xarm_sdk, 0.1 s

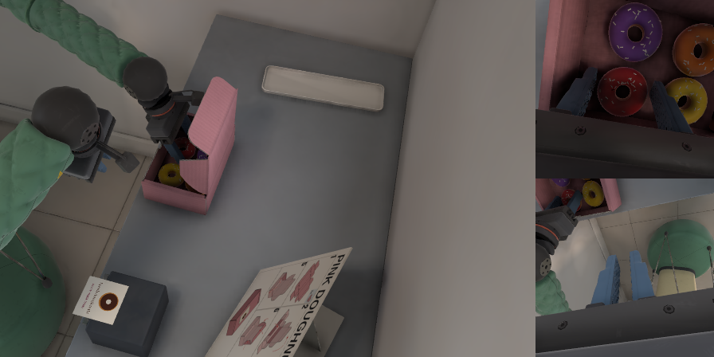R 569 105 1056, -9 32 -94, 10 -94 -33, 14. L 604 342 828, 37 4 -93, 11 -99 0, 64. Base. Camera 988 -353 1889, -14 54 -83, 93 36 8
right.set_servo_cartesian([568.9, 105.0, 1055.9, -160.9, 3.0, 6.9])
right.set_gripper_position(108)
left.set_servo_cartesian([603.7, 342.3, 827.9, -180.0, -21.9, 6.2])
left.set_gripper_position(493)
base.move(0.0, 0.0, 0.0)

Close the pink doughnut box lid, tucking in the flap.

right.set_servo_cartesian([569.1, 104.8, 1055.9, -160.9, 3.0, 6.9])
left.set_servo_cartesian([605.7, 344.0, 869.2, -179.9, -21.9, 6.2])
base.move(0.0, 0.1, 0.0)
